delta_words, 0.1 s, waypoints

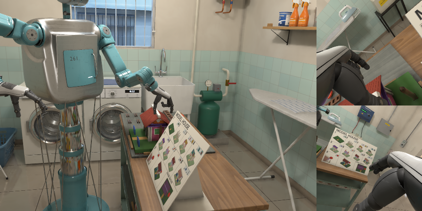R -468 319 985, 33 92 21, 94 -30 -18, 96, tips 15 -12 123, 21 106 124, 4 106 125. L 42 428 1397, 1 100 0, -96 1 -29, 52, tips 15 -1 124, 15 -93 126, 6 -44 74. Base. Camera 1450, 1 27 96, 100 -4 0

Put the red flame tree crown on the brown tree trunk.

R down 1 away 1 tipaway 0t500500500 L right 27 up 10 away 95 ccw 4 close 1t500500500i500500500m500500500 B500500500
